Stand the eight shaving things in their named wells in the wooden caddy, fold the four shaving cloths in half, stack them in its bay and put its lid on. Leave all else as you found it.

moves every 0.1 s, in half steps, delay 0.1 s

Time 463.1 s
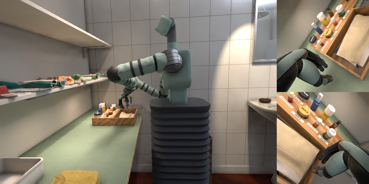C508 R476583636522597496404523518020t513523605i518556605m503556606e554568635 L472576559515599496591484463022t513478605i518443605m504443605e469513484

R491488509502508508500t500499500i500501500m500501500 L490492412503526506500t500501500i500499500m500499500
R491490509502508508500t500493500i500506500m500506500 L489492414504526505500t500507500i500493500m500493500
R491490509502508508500t500499500i500501500m500501500 L489490414503526504500t500501500i500499500m500499500
R491490509503508506500t500494500i500506500m500506500 L489490414502524505500t500506500i500494500m500494500
R490490510503508506500t500499500i500501500m500501500 L489492414503524506500t500501500i500499500m500499500
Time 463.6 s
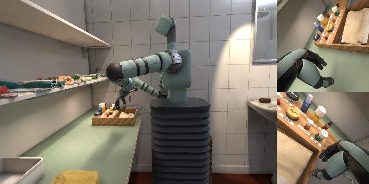C508 R472581638514599496404515525031t513518605i518561605m503561606e553568634 L468574535509600496580491440032t512483605i518438606m504438605e473510453

R490490510502508508500t500494500i500506500m500506499 L487492413504526505500t500507500i500494500m500494500e553462406
R490490510502508508500t500499500i500501500m500501499 L489490414504526505500t500501500i500499500m500499500
R491490509503508506500t500493500i500506500m500506500 L489490421503524504500t500506500i500494500m500494500
R491490509502506505500t500498500i500501500m500501500 L490492428503520504500t500501500i500499500m500499500
R493492508502504505500t500493500i500506500m500506500 L492494441503516504500t500506500i500494500m500495500
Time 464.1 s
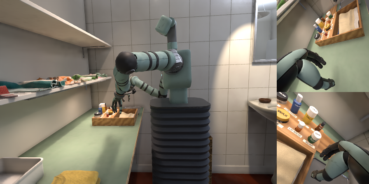C508 R468579641508600498406508533041t512512605i518566605m503567605e552568634 L464572512502600499564497423043t512488605i518433606m504433606e488500429

R496494507502504505500t500499500i500501500m500501500 L495494456503514504500t500502500i500499500m500499500
R497496505501504503500t500496500i500505500m500505500 L496496470501510503500t500504500i500496500m500496500
Ri500503500m500503500 L499496481
L500496491500502500500
hold
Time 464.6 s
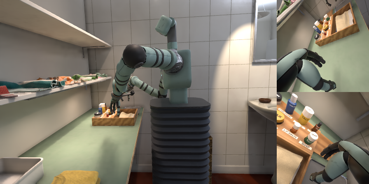C508 R467578642505600498407506536051t512508605i518571605m503572605e551568634 L463572502500600500556500417051t512492605i518429606m503429606e497494421

hold
L502498501
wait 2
R502496501 L503498502
hold
R503498502
hold
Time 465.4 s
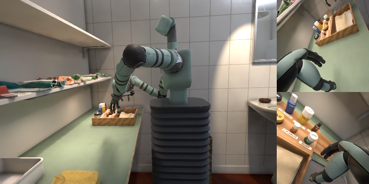C508 R467578643505600498407506535052t512507605i518572605m503572605e551567634 L463572502500600500556500417052t512493605i518428606m503428606e497494421

hold
hold
B500496500
B500483500
B500468500
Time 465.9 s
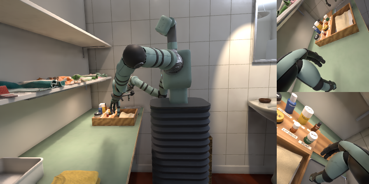C508 R467577644506600499407506536052t512507605i518572605m503572605e552567637 L463572504500600501556501417052t512493605i518428606m503428606e497494424

B500457500
B500453500
R502500508499500502500 B500456500
B500467500
B500483500
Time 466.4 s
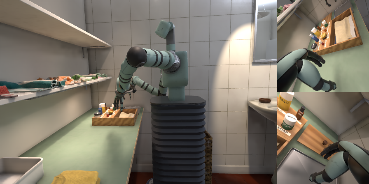C508 R470579671505600497407506535052t512507605i518572605m503572605e554568660 L466571531500600499556499417052t512493605i518428606m503428606e499494447

hold
R499490481
hold
hold
hold
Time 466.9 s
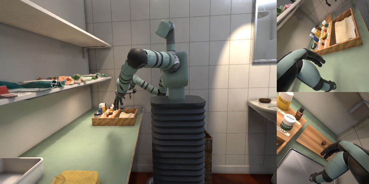C508 R470578668505600499407505536052t512507605i518572605m503572605e554568661 L466572528500600501556501417052t512493605i518428606m503428606e500494448

hold
hold
hold
R494498499
R483502506
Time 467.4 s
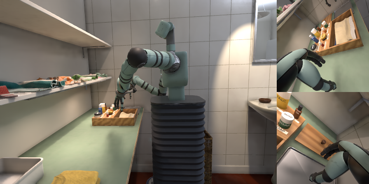C508 R470578670505600498407505536052t512507605i518572605m503572605e555568661 L466572529500600500556500417052t512493605i518428606m503428606e499494448

R467506518501500503500
R452512528
R439514532501500503500
R429516533503500504500
R426516534502500505500
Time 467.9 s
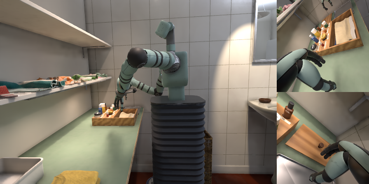C508 R456582676504600498407504536052t512507605i518572605m503572605e546565663 L466572529500600500556500417052t512493605i518428606m503428606e500494448

R428516535502500505500
R429518533504500505500
R429522533
R433524529
R441526524500500504500
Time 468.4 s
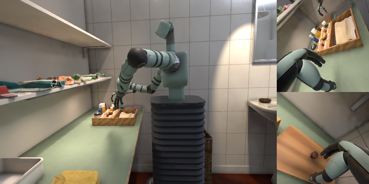C508 R434589686502600500407502536052t512507605i518572605m503572605e526556665 L466572529500600500556500417052t512493605i518428606m503428606e500494448

R453522519
R465518513
R477510508
R486504504
R495500502502500501500
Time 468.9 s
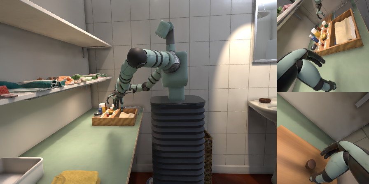C508 R424594690500600499407501536052t512507605i518572605m503572605e518551664 L466572529500600500556500417052t512493605i518428606m503428606e500494448

hold
hold
R503502499
R500506500t500499500
R497514501t501505500i500497500m500498500
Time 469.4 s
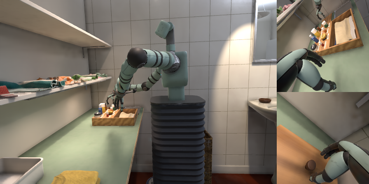C508 R424595690500600500407500535052t512507605i518572605m503572605e517550664 L466572529500600500556500417052t512493605i518428606m503428606e500494448

R495520502t500501500i500498500
R495526502t501505500i500496500
R496530500t501515498i500490499m500494499
R497530501t500501500i500499500m500499500
R500528500t500510498i500493499m500494499
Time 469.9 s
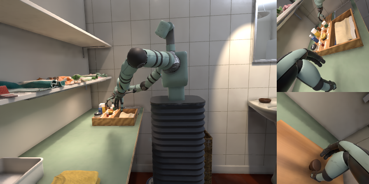C508 R422603690500600500406500535038t513516604i518565605m503568605e514548662 L466572529500600500556500417052t512493605i518428606m503428606e500494448

R503522499t499495500i500502500m500499500
R503516499i500501500
R503508499
R503504499
hold
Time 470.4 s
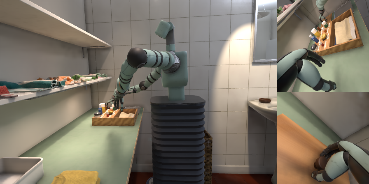C508 R422609690500600500406500535040t512513604i518566605m503566605e512547661 L466572529500600500556500417052t512493605i518428606m503428606e500494448

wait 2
Rt500505500i500495500m500496500
hold
Ri500495500m500496500
Rt500504500i500495500m500496500
Rt500504500i500496500m500496500
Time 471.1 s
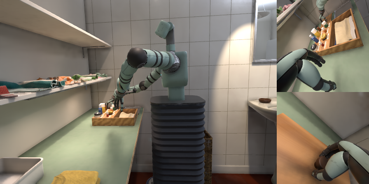C508 R422609690500600500407500535033t512517604i518562605m503563605e512547661 L466572529500600500556500417052t512493605i518428606m503428606e500494448

Ri500496500m500496500
Rt500504500i500496500m500496500
Rt500504500i500496500m500496500
Rt500504500i500496500m500496500
Rt500499500i500495500m500496500
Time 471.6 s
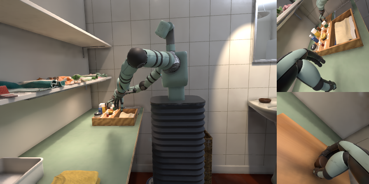C508 R422609690500600500407500535023t512521604i518556605m503557605e512547661 L466572529500600500556500417052t512493605i518428606m503428606e500494448

Ri500501500m500496501
Ri500501500m500496501
Rm500495500
Rm500494500
Rm500494500
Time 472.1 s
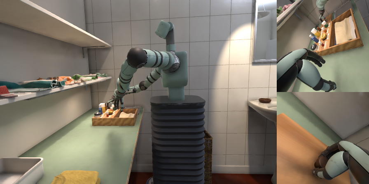C508 R422609690500600500407500535021t512520604i518556606m503551606e512547661 L466572529500600500556500417052t512493605i518428606m503428606e500494448

Rt501508498i500494498m500497498
Rt501513497i499491497m500497497
Rt501513497
Rt501514497i499492498m501496498
Rt501515496i500490498m501495498
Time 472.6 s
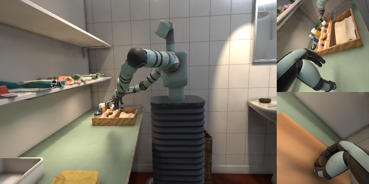C508 R422609690500600500407500535015t513523604i517553604m503549605e512547661 L466572529500600500556500417052t512493605i518428606m503428606e500494448

Rt502516495i500489497m501494498
Rt501516495i500488496m500493497
hold
hold
hold
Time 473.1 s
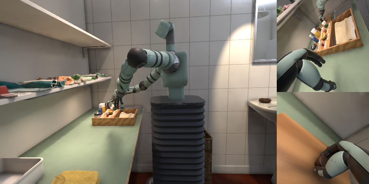C508 R422609690500600500407500535012t513525604i518552605m503547604e512547661 L466572529500600500556500417052t512493605i518428606m503428606e500494448

R503492499
hold
R503492499
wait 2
R503488499t501516495m501495498
R504480497
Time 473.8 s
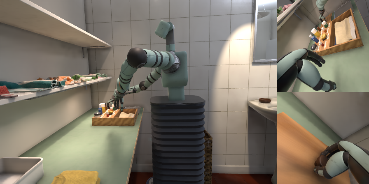C508 R422609690500600500406500535012t513525604i518552605m503547604e512548661 L466572529500600500556500417052t512493605i518428606m503428606e500494448

R504466497
R505452498t501517494i499488496
R510444499t502520493i498486495m500494498
R514442499t502522491i498485494m500493497
R526446499t502523491i498484494m500492497
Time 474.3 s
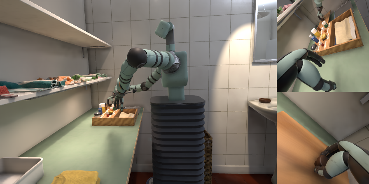C508 R423598690500600500407500535012t513526604i518552605m503548605e516549663 L466572529500600500556500417052t512493605i518428606m503428606e500494448

R537452495
R546460496i500483493
R552468497
R555472496
R556476494
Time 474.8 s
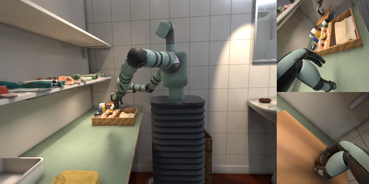C508 R434588689500600500407500536010t513527603i519552605m503546605e526555666 L466572529500600500556500417052t512493605i518428606m503428606e500494448

R558482491
R559488489
R558492487
R558494487
R558496487
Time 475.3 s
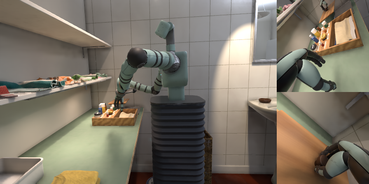C508 R450585687500600500407500536010t512527603i519552605m503546605e540561667 L466572529500600500556500417052t512493605i518428606m503428606e500494448

R558496487
R558494487
R558496487
R555496487
R550496489
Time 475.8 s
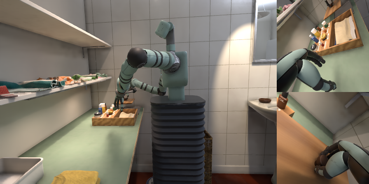C508 R465585684500600500407500536010t512527603i519552605m503546605e555564667 L466572529500600500556500417052t512493605i518428606m503428606e500494448

R540498490
R533498491
R522496494
R514496496
hold
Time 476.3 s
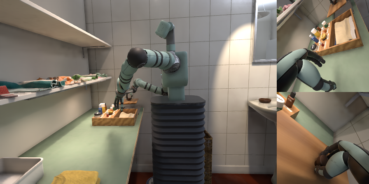C508 R474585682500600500406500535010t512527603i519552605m503546605e565565666 L466572529500600500556500417052t512493605i518428606m503428606e500494448

hold
Ri497482492m501495497
hold
R503494499
Ri501482494
R503496499
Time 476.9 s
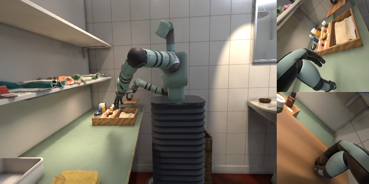C508 R474585681500600500407500535010t514527603i514553604m503546605e565565666 L466572529500600500556500417052t512493605i518428606m503428606e500494448

hold
hold
hold
R501496494
R502496485t500521492i501482493m501495498
